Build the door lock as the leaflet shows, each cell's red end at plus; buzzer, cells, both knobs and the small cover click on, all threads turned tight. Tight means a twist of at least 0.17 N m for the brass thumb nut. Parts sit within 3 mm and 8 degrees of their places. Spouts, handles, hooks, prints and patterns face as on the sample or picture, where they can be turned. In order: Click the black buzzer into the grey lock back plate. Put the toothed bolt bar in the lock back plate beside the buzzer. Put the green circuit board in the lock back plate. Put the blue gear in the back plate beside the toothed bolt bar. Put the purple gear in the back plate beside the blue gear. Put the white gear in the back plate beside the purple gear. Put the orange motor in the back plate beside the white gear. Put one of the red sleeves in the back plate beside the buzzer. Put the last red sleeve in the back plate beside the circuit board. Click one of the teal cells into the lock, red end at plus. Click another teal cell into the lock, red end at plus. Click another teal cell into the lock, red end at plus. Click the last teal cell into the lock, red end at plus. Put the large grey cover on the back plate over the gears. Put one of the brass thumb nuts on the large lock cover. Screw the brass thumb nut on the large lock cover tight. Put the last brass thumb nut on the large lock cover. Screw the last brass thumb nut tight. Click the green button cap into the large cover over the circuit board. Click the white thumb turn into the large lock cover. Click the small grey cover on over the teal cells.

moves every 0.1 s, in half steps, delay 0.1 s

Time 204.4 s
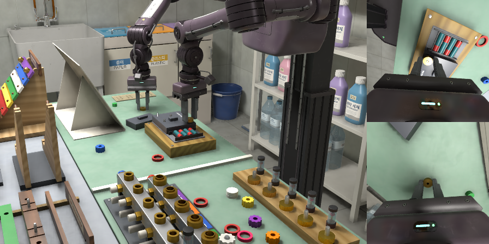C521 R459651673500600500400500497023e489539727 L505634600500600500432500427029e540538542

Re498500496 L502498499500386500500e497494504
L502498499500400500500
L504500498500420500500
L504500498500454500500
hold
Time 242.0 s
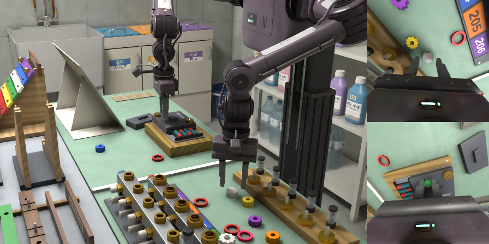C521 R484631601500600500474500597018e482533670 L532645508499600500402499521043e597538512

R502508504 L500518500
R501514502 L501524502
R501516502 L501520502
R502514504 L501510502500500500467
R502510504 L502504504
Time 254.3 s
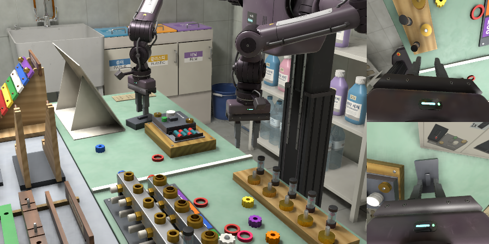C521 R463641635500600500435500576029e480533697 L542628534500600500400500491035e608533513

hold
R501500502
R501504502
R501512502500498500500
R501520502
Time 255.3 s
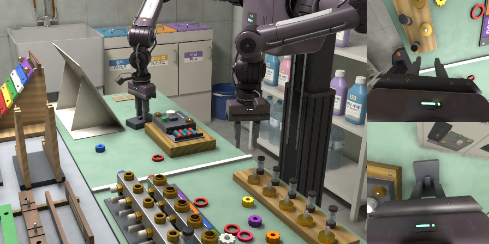C521 R462646635500600500435500576029e479536695 L542628534500600500400500491035e608533513

R503498501500500500471
hold
hold
hold
hold
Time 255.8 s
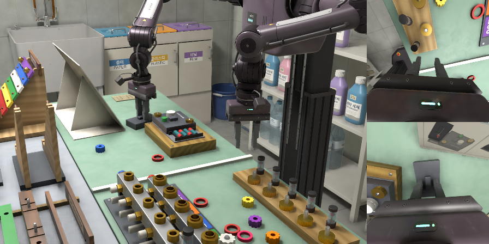C521 R463646634500600500435500576020e479536695 L542628534500600500400500491035e608533513

hold
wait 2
R502492504
R502482504
R501460502
R501442502e503466505
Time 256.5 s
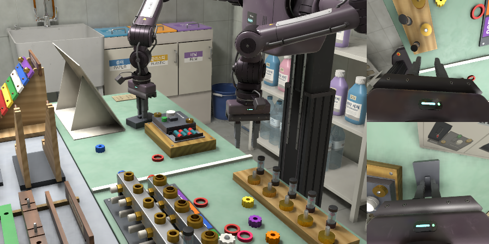C521 R463644635500600500435500576014e479535696 L542628534500600500400500491035e608533513

R503430501
R505428497
R519432480500504500500
R536440459500508500500
R553458435500510500500
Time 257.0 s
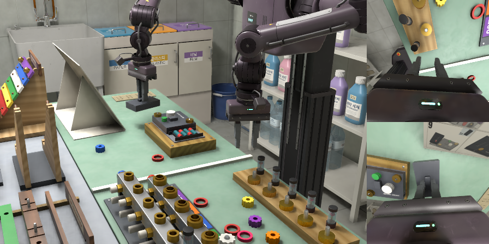C521 R464626632500600499436500577014e481526698 L542628534500600500400500491035e608532513

R568478415500512500500
R574492408502514499500e502502406
R575498407500516500500e509498403
R576498409498516501500e518492403
R575500411498514501500e525498402
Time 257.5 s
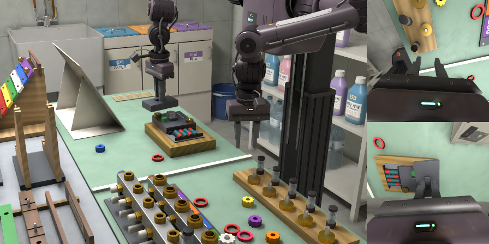C521 R482621610500600500446500584014e481524678 L542628534500600500400500491035e608532513

R572504413500514500500e528512405
R566512420499514498500e532522412
R550526441497510499500
R530538466498506501500
R512532488
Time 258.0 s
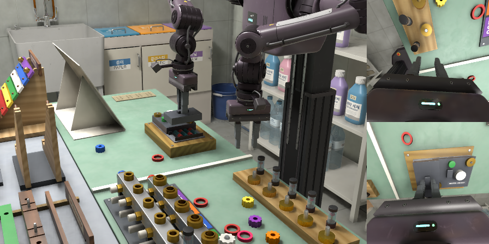C521 R500624587500600500457500590014e489527655 L543628534500600500400500491035e608532513

R503518501
hold
R501500502
hold
hold
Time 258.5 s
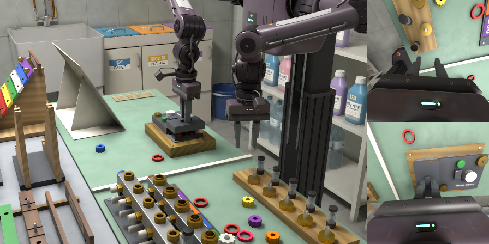C521 R501629585500600500458500591014e490530652 L542628534500600500400500491035e608532513

R502500504
R501504506
R501512506
R502518504
R501522502
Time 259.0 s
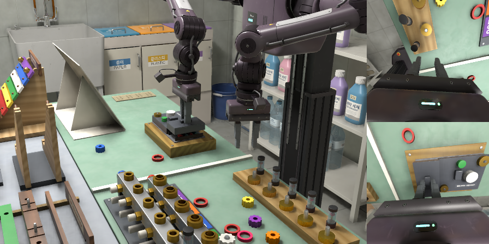C521 R502630585500600500458500591014e490531652 L542628534500600500400500491035e608532513

R501522502
R501520502
R501516502
R502510504
R502510504 L501498502
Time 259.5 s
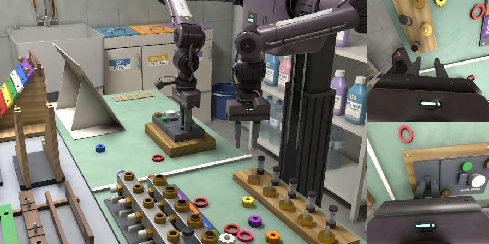C521 R501636585500600500458500591014e490534651 L542628534500600500400500491035e608532513

hold
hold
R502506504
R502502504500500500510
R502500504500500500505
hold
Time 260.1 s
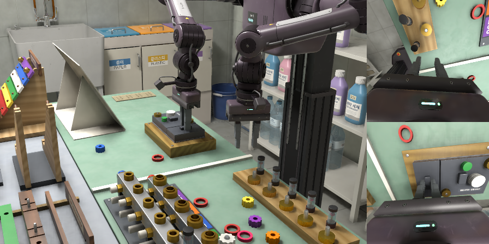C521 R501636585500600500458500591014e490534651 L542628534500600500400500491035e608532513

hold
hold
hold
hold
R501490502
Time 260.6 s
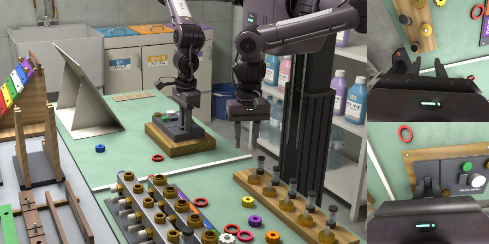C521 R501636585500600500458500591019e490534651 L542628534500600500400500491035e608532513

R501480502
R501456502
R502434504
R502422504
R502422504e505448506
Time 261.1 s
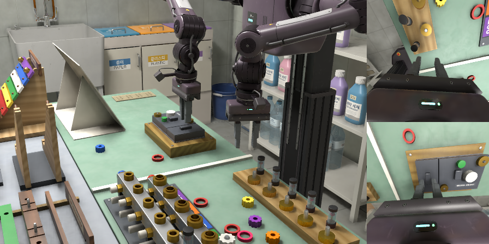C521 R502627585500600500458500591019e489530653 L542628534500600500400500491035e608532513

R502436504e512442501
R501454502e511458499
R501476502
R501490502
hold
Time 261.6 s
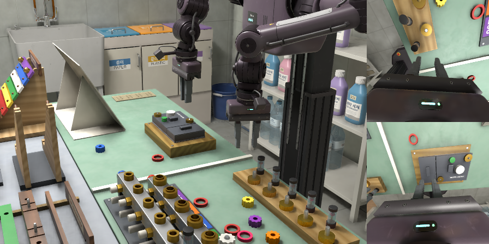C521 R502612585500600500458500591019e491518655 L542628534500600500400500491035e608532513

hold
hold
hold
hold
hold
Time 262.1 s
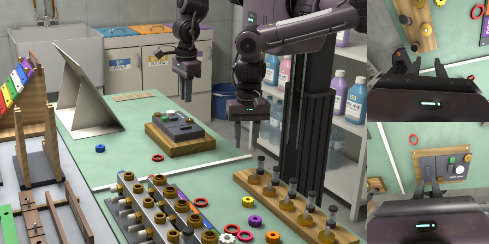C521 R501612585500600500458500591019e491518655 L542628534500600500400500491035e608532513

hold
hold
hold
hold
hold
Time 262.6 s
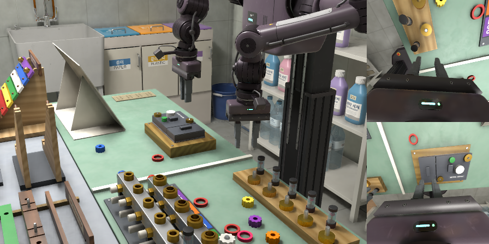C521 R501612585500600500458500591019e491518655 L542628534500600500400500491035e608532513

done
